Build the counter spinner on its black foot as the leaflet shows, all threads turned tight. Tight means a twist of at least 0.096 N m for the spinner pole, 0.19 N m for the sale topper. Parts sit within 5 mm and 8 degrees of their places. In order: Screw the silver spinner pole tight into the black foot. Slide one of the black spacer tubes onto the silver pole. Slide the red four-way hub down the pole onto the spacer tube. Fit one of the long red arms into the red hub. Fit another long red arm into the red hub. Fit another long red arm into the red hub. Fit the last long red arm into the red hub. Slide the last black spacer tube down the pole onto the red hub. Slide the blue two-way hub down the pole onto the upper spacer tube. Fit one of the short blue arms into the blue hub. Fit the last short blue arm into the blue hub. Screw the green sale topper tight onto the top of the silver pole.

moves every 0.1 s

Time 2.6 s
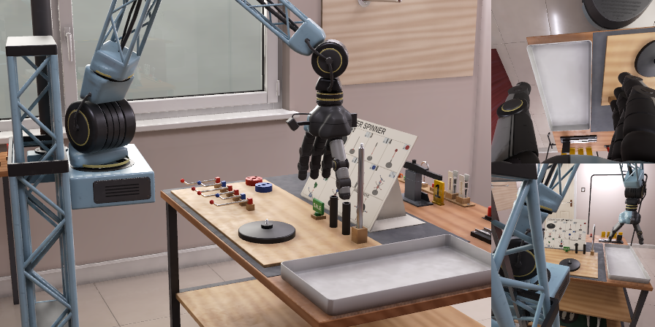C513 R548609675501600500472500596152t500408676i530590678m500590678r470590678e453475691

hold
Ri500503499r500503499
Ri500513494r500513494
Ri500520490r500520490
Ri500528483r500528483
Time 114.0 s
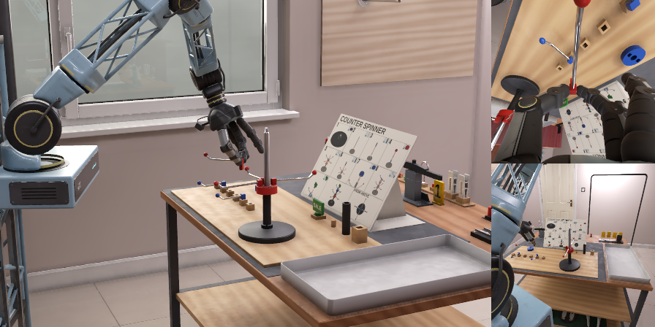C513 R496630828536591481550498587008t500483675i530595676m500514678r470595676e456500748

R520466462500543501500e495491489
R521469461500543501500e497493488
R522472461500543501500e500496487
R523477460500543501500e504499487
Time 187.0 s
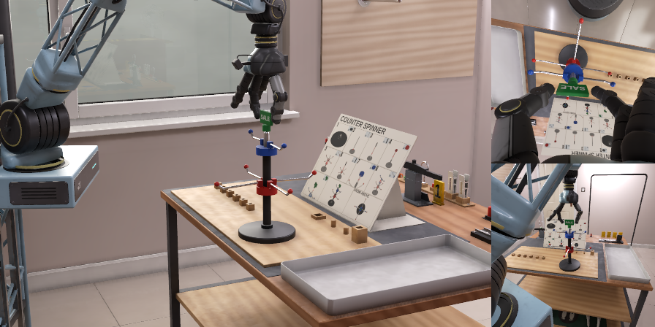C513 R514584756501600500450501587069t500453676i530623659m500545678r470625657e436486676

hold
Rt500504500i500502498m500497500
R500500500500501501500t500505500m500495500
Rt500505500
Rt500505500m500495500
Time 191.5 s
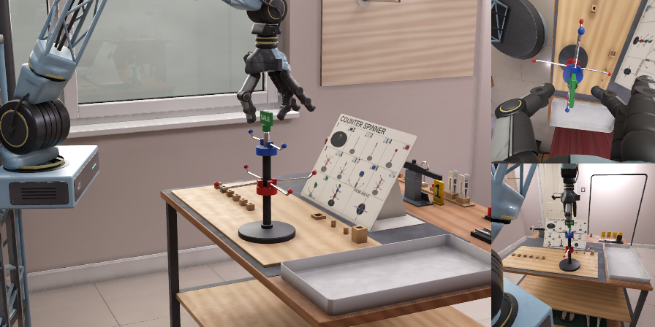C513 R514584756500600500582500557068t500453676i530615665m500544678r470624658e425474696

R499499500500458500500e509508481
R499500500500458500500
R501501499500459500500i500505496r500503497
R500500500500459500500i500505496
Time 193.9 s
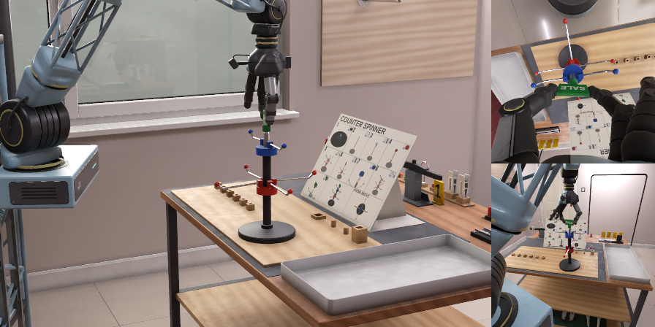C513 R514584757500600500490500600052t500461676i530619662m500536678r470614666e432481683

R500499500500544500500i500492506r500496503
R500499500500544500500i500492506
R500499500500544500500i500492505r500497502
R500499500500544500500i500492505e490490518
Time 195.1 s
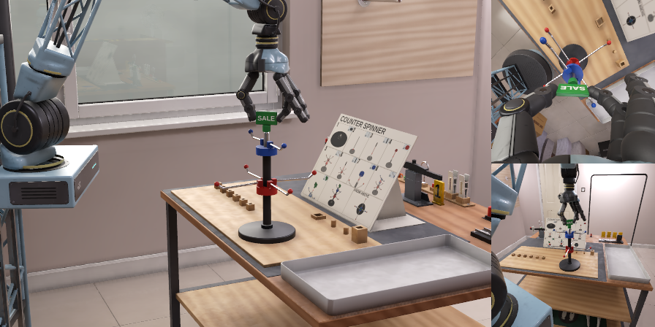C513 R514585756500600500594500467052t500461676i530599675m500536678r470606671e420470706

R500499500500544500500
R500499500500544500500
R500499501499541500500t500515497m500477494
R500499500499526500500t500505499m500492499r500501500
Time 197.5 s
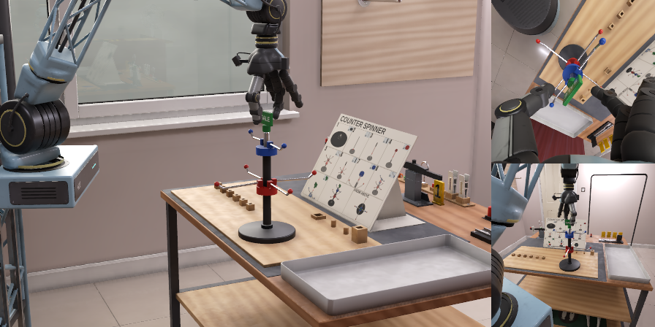C513 R514584757501600500547500588068t500453676i530622659m500544678r470624657e427476691

R500500499500458501500
R499500500500459501500
R500501501500459500500e513514478
R500500500500459500500
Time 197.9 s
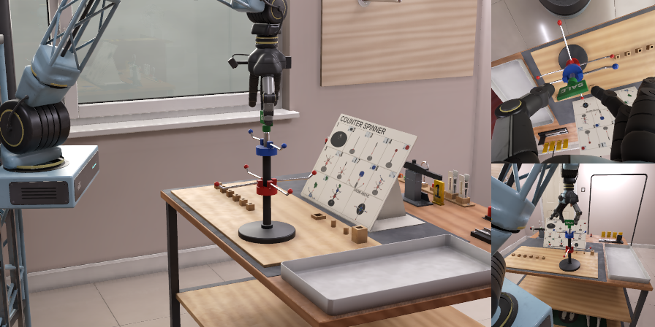C513 R514584757501600500486500599068t500453676i530622659m500544678r470624657e432482682

R500500499500462500500
R500500501500476500500
hold
R500500500
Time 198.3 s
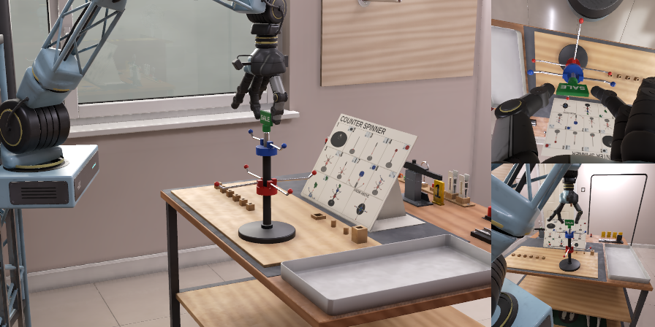C513 R514584757501600500451501587068t500453676i530622659m500544678r470624657e436486677

hold
Rt500502500i500503497m500498500
Rt500505500m500495500
R499500500501501500500
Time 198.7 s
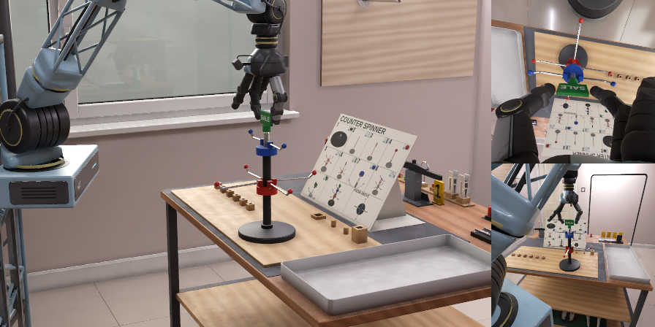C513 R514584757501600500451501587063t500455676i530621660m500542678r470624657e436486677

Rt500505500i500503497m500495500
R500500499500500500500t500505500m500495500
Rt500505500m500495500
R500500500500501500500t500501500m500499500
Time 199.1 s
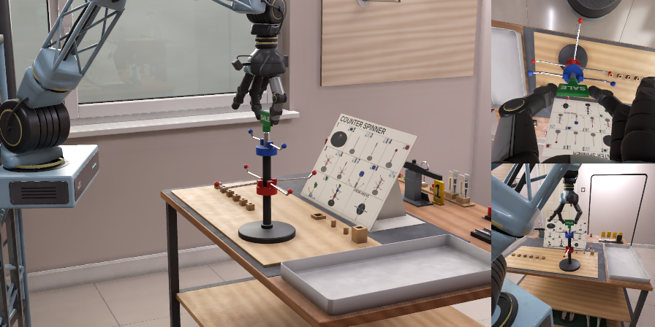C513 R514584756501600500452500588055t500459676i530621661m500538678r470624657e435486676

R500499500500507500500t500506499i500502498m500490498r500498502
R500500500500516500500t500514497i500499501m500478494r500493506
R500500500500529500500t500520495i500495504m500470491e492491513
R500499500500539500500i500493505r500492506
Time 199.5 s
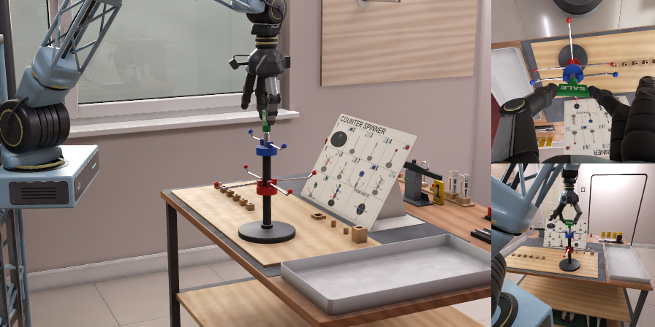C513 R514585756501600500482500598052t500461676i530617664m500536678r470618663e433483680

R500500500500543500500t500521495i500492506m500470491r500492506
R500499500500544500500t500520495i500492505r500492506
R500499500500544500500i500492505r500492505e489488520
R500500500500544500500i500493504r500492505
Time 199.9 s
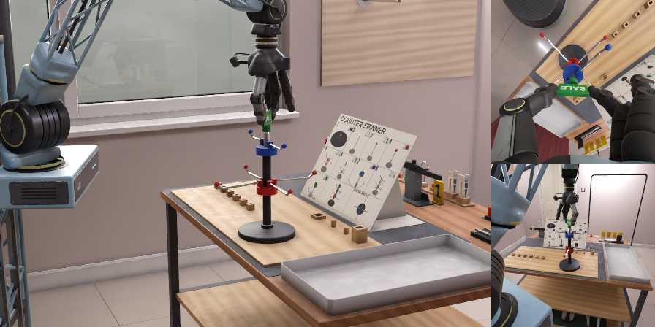C513 R514585756500600500547500588052t500461676i530607670m500536678r470608670e428477689

R500500500500544500500i500493504r500493504
R500499500500544500500i500493504r500492504
R500499500500544500500e492493516
R500500500500545500500i500496502r500494503
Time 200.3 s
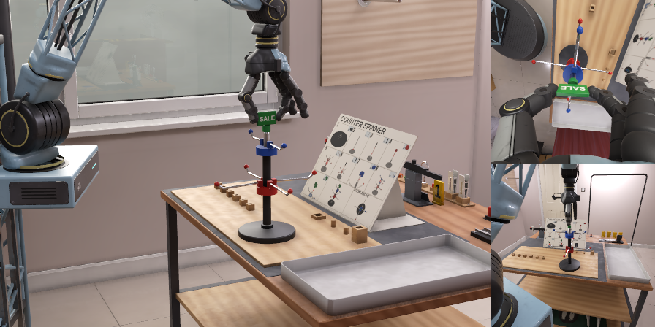C513 R514585756500600500592500540052t500461676i530600674m500536678r470600674e424473697

R500500500500544500500r500494503
R500500500499544500500
R500500500499544500500i500498501e495496513
R500500500500544500500
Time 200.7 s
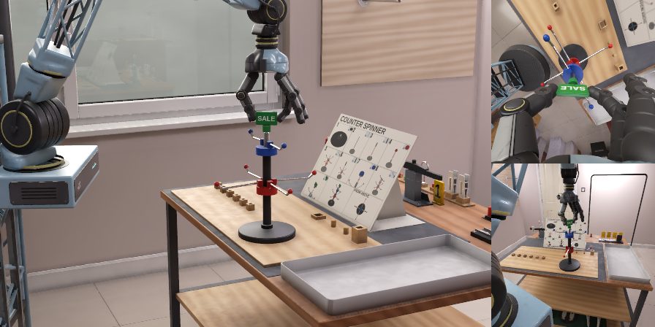C513 R514585756500600500597500474052t500461676i530598675m500536678r470595676e421471704

R500500500500544500500
R500500500500544500500
R500500500500544500500
R500500500500541500500t500515496m500477494
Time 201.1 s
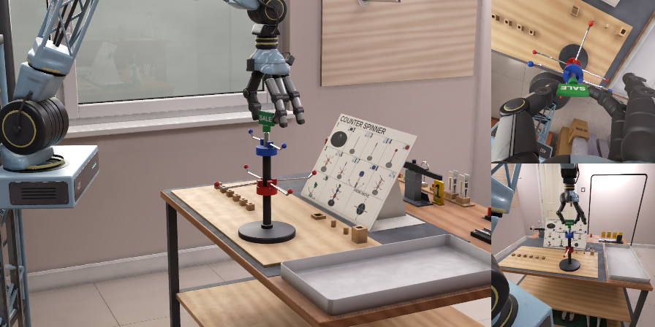C513 R514585756500600500560500420052t500461676i530597676m500536678r470595676e419469710

R500500500499526500500t500505499m500492499e499499504
R500500500500510500500t500499500m500500501
Rm500501500
R500500500500499500500t500499500
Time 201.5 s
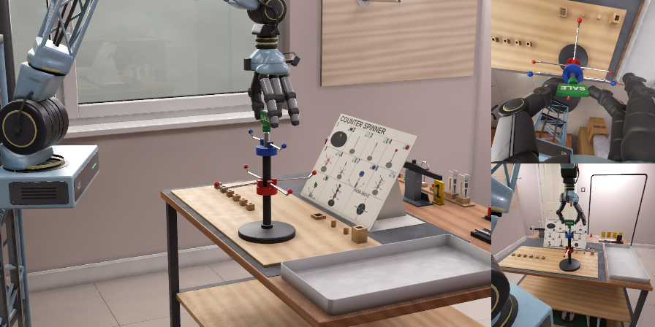C513 R514585756500600500547500412056t500459676i530597676m500538678r470595676e418469711

hold
R500500500500496500500t500497500m500502500
R500500500500482500500t500493500i500509495m500507500r500510495
R501500500500467500500t500493500i500516490m500507500r500517491
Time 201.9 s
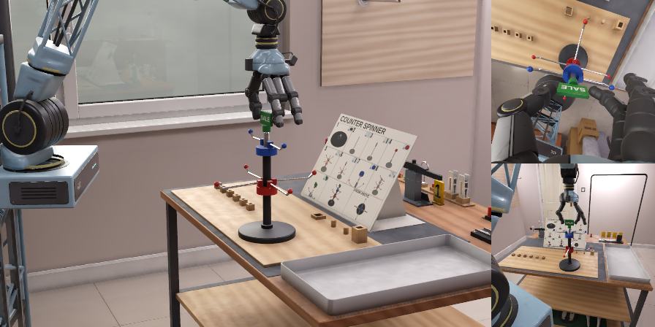C513 R514585756500600500563500422063t500455676i530601674m500542678r470600674e419469710

R501500499500460500500t500496500i500516490m500505500r500519489
R500500499500458500500t500499500i500516489m500501500r500516489
R499500500500458500500i500513491r500511491e506504486
R500500501501458500500i500510492r500510492
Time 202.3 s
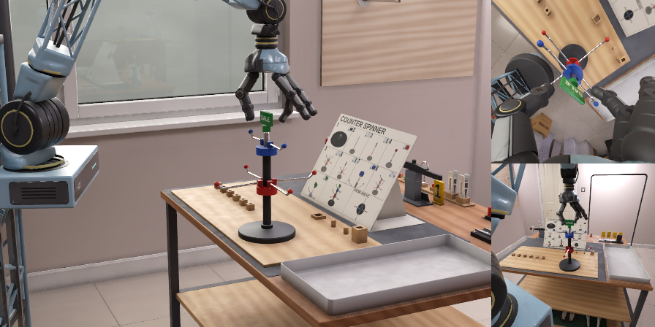C513 R514585756501600500597499474068t500453676i530620661m500544678r470619662e420470706

R501500500501459501500
R500500500500459500500
R500500500500459500500r500501499
R499499500500459500500i500501499e507506484
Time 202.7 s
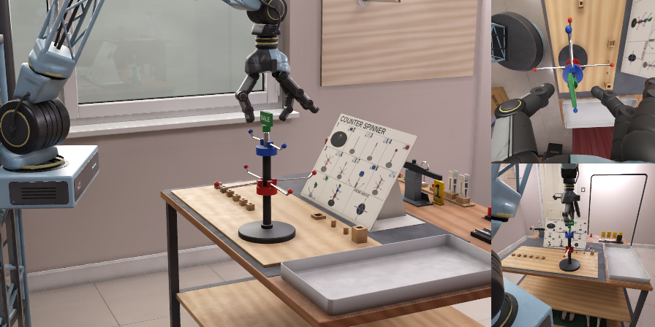C513 R514585756501600500593499536068t500453676i530624657m500544678r470624658e423472700

R500500500500458500500
R500501500500458500500r500502498
R500500501500459500500
R500500500500459501500e511510481
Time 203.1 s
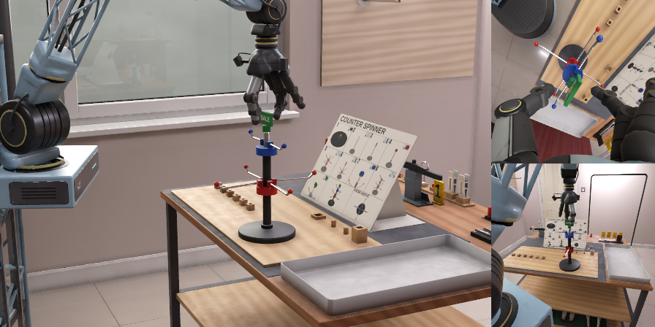C513 R514585757501600500554500584068t500453676i530625657m500544678r470623659e426475693

R500500500500459501500
R500500500500459500500
R499500500500459500500e511513479
R499500500500458500500
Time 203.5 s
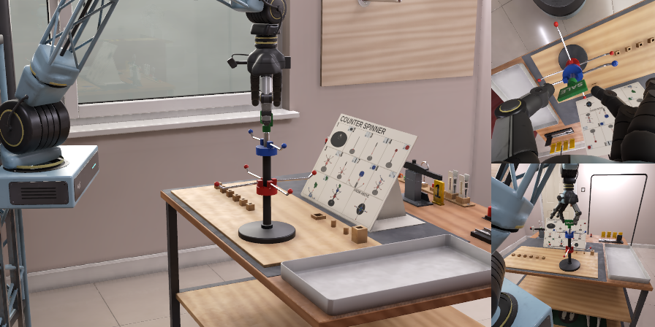C513 R514585757501600500494500600068t500453676i530625657m500544678r470623659e431480684

R501501499501458500500
R500500500500462500500
R499500501500477500500
R500500500500492500500
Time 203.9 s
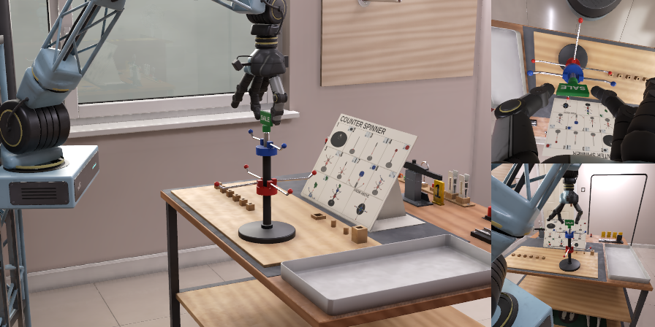C513 R514585756501600500451500587068t500453676i530625657m500544678r470623659e435485677

hold
hold
R500500500500502501500t500502500m500498500r500502498
Rt500505500m500495500
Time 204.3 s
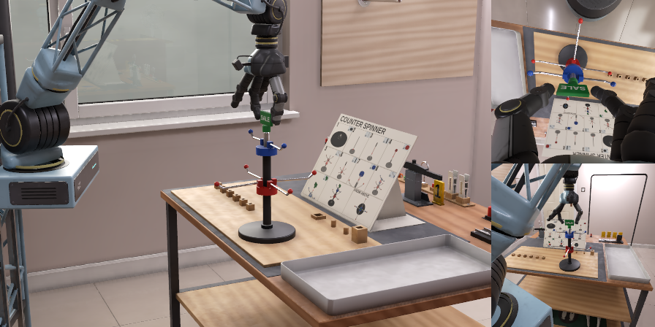C513 R514585756500600500452500588067t500453676i530625657m500544678r470623659e435485677

R499500500500501500500
Rt500505500m500495500
R500499500t500505500m500495500
R501500500500501500500t500505500m500495500
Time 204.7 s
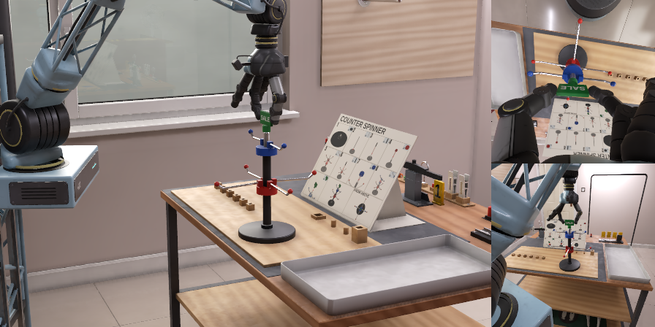C513 R514585756500600500452500588056t500459676i530625657m500538678r470622659e435485677

R500500500500508500500t500505500m500495500e500499502
R500500500500516500500t500506499i500498502m500490498r500501499
R500500500500528500500t500513497i500493506m500479494r500498502
R500500501499539500500t500519495i500493506m500470490r500494505
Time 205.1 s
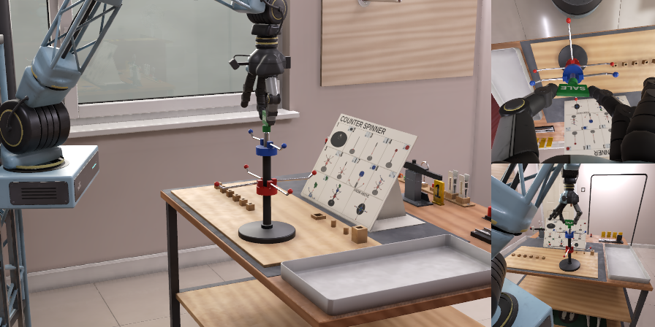C513 R514585756500600500483500598052t500460676i530621660m500536678r470620661e433483680

R500500501499544500500i500492506r500492507e488485522
R500499500500544500500t500520495i500492506m500470491r500491506
R500499499500544500500i500492506r500493505
R500499500500544500500i500492505r500493505
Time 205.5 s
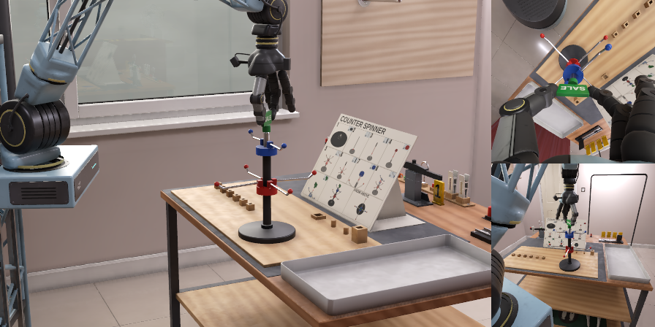C513 R514585756500600500548500588052t500461676i530612667m500536677r470610668e428477690

R500499500500544499500i500492505r500492505e490491518
R500499500500544499500i500492505r500496503
R500499500500544500500i500492505
R500500500500544500500i500492504r500499500
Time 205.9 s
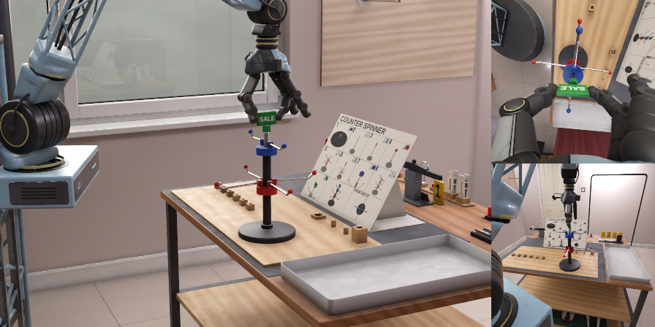C513 R514585756500600500592500539052t500461676i530602673m500536677r470606672e424473698

R500500500500544500500r500502499
R500499500499544500500e495496513
R500500500499544500500i500496502
R500500500500544500500
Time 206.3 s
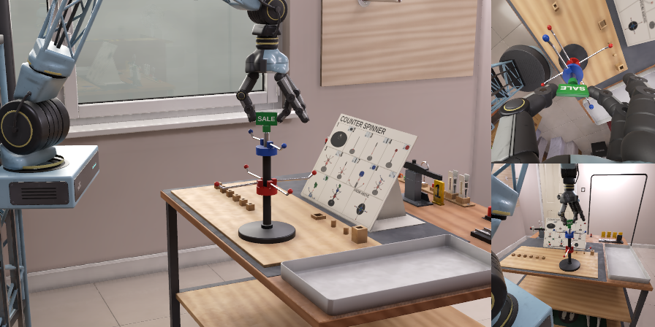C513 R514585756500600500596500474052t500461676i530596676m500536677r470606672e421471704

R500500500500544500500
R500500500500544500500
R500500500500544499500e496497509
R500500500499541500500t500515496m500477494
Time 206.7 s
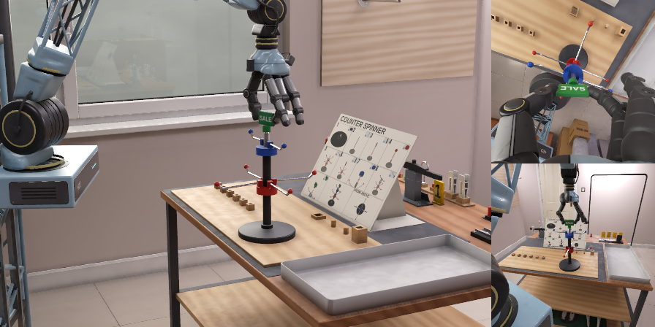C513 R514585756500600500560500420052t500461676i530594677m500536677r470606672e419469710

R500500500500525500500t500505499m500492499r500501500
R500500500500509500500t500499500m500500501
Rm500501500
R501500500500499500500t500499500r500500501
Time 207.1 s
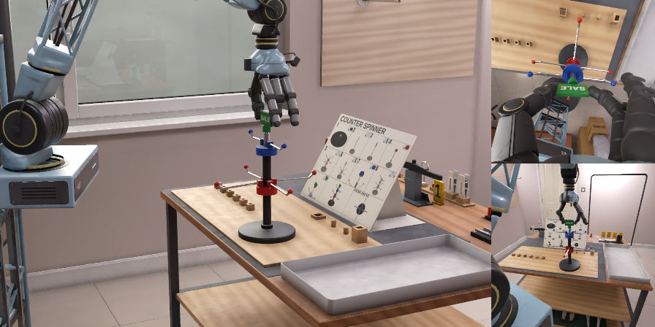C513 R514585756500600500547500412056t500459676i530594677m500538678r470606671e419469711

Rm500500499
R500500500500497500500t500497500m500502500
R500500500500482500500t500493500i500510495m500507500r500506496
R500500500500466500500t500493500i500517491m500507500r500512491
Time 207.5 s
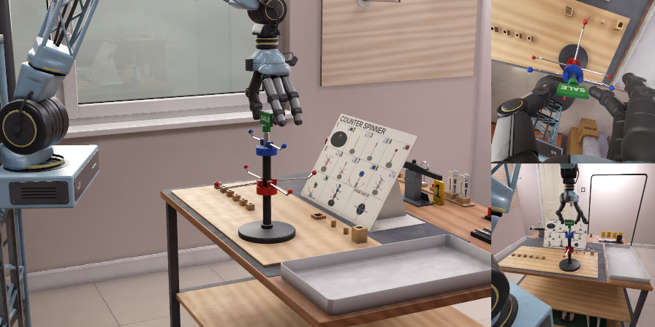C513 R514585756500600500563500422064t500455676i530599674m500542678r470609670e419469710

R500500499500459500500t500497500i500523486m500505500r500510493
R500500500500459500500r500512490
R500500501500459500500i500512491e506504486
R500500500500458500500i500508493
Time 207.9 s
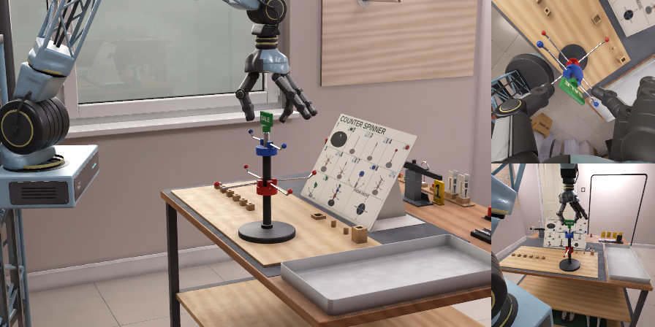C513 R514585757501600500597499474069t500453676i530620661m500545678r470621660e421470706

R500500499501458501500r500505496
R500500501501459501500
R500500500500459500500i500504496
R500500499500459500500e506506485
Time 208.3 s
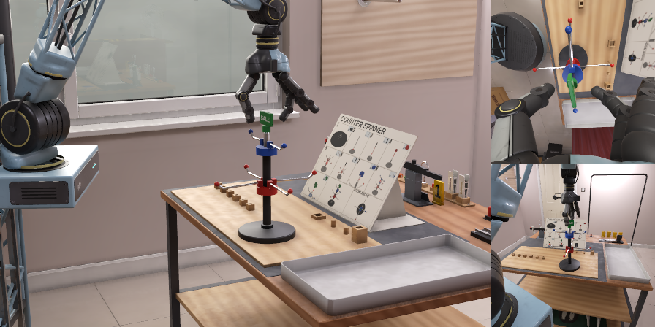C513 R514585756500600500593500536069t500453676i530622660m500545678r470625657e423472700

R499500500500459500500
R500500500500459500500
R500500501500458500500e509508482
R500500500500458500500
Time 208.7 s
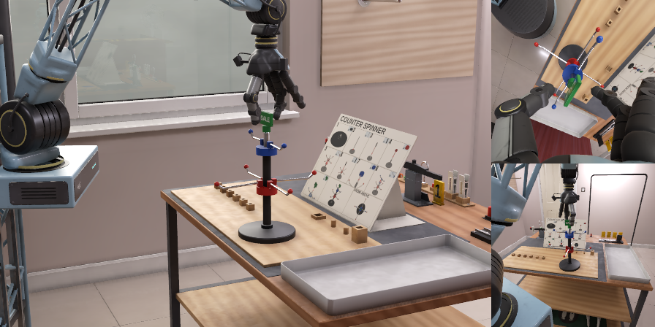C513 R514585757501600500554500584069t500453676i530622660m500545678r470625657e426475693

R501500499500459501500
R499500500500459501500e512512480
R499500501501459500500
R500500500501459500500
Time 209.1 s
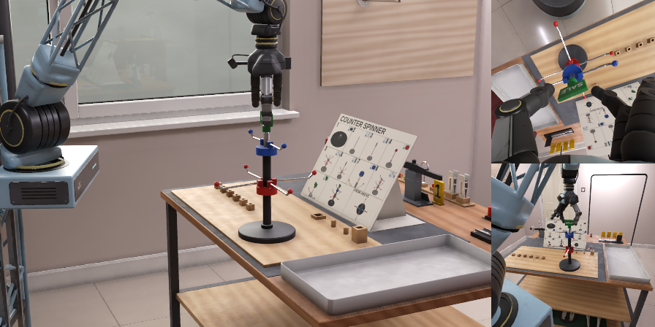C513 R514585756500600500494500600069t500453676i530622660m500545678r470625657e431480684

R500500500500459500500
R500500500500461500500e514516480
R500500500500476500500
R500500499500492500500
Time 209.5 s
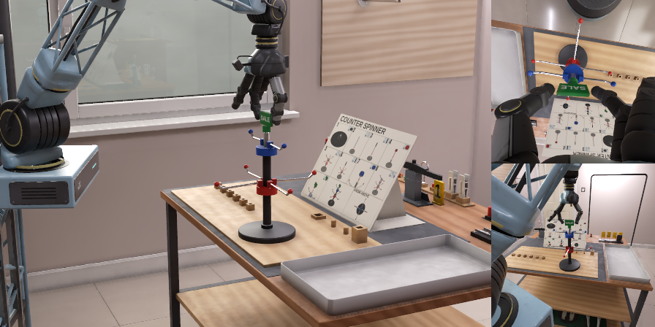C513 R514585756500600500451500587069t500453676i530622660m500545678r470625657e435485677

hold
hold
Rt500502500i500503497m500498500
R500500500500501500500t500505500m500495500
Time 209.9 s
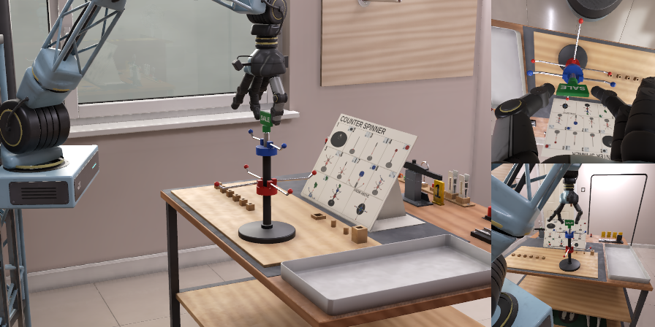C513 R514585756500600500451500587067t500454676i530621660m500544678r470625657e435485677

hold
Rt500505500m500495500
Rt500505500m500495500
R500500500500501500500t500505500m500495500
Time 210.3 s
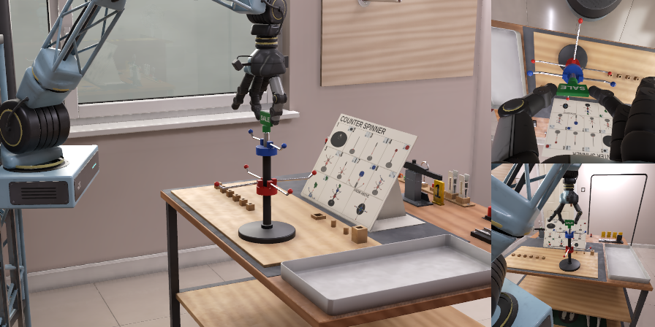C513 R514585756500600500451500587056t500459676i530621661m500538678r470625657e435485677

R500500500500507500500t500501500m500495500
R500500500500515500500t500503499m500495499
R500500500500526500500t500511498i500501499m500484496r500497503
R500500500499536500500t500519495i500497503m500473492r500493506e490487517
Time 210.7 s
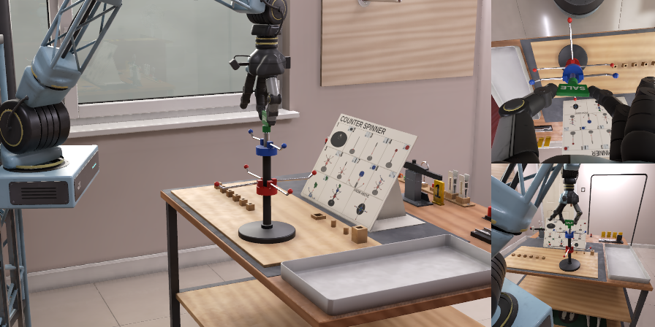C513 R514585756500600500479500598053t500460676i530620661m500536678r470623658e433483680

R500500500500540500500t500520495i500493505m500471491r500491507
R500500500500541500500t500521495i500492506m500470491r500492506
R500499500500541500500i500492506r500492506
R500499500500541500500t500520495i500492505r500492505
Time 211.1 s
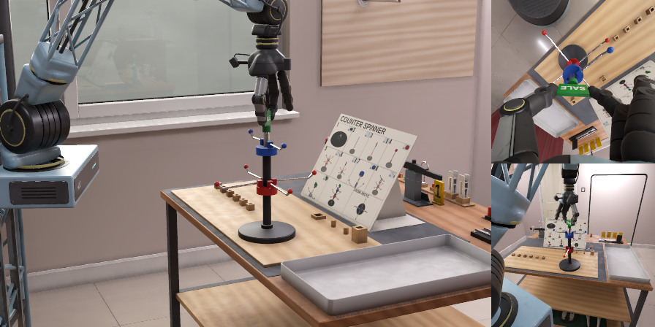C513 R514585756500600500540500592052t500461675i530611668m500536677r470613666e428477689

R500500500500541500500i500494504r500492505e491492517
R500499500499540500500r500492505
R500499500499540500500i500496502r500492505
R500500500500541499500i500497502r500492505
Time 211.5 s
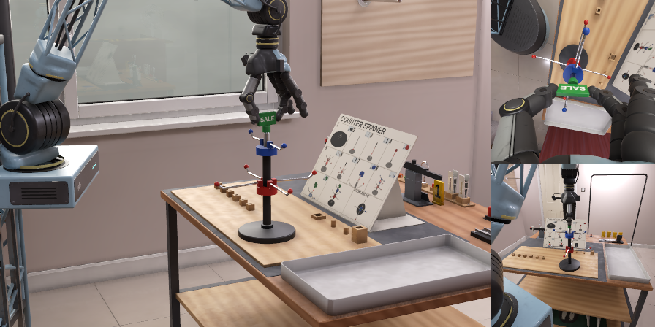C513 R514585756500600500586500551052t500461675i530604672m500536677r470603673e425473697

R500500500500541499500e494494513
R500500500500541500500i500497501
R501500500500541500500i500499500r500499500
R500500500500541500500
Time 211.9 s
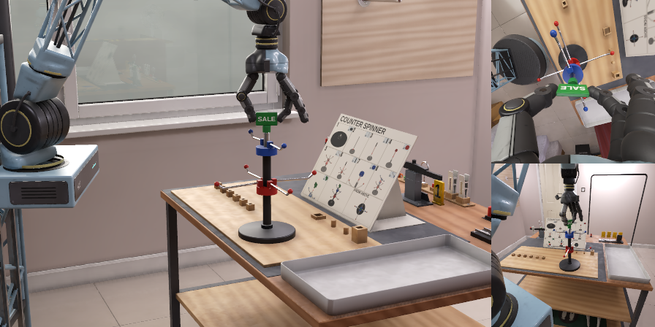C513 R514585756501600500600499492052t500461675i530602673m500536677r470598675e422471703

R500500500500540500500i500496502r500499500
R500500500500540500500r500497501e496498510
R500500500499541500500
R500500500499541500500
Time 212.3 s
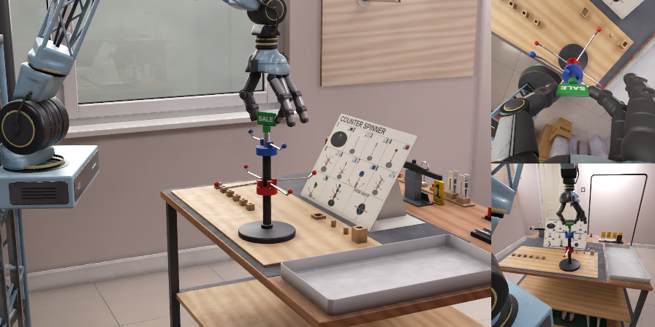C513 R514585756500600500576500435052t500461675i530598675m500536677r470596676e420470708

R500500500500541500500
R500500500500538500500
R501500500500524500500
hold
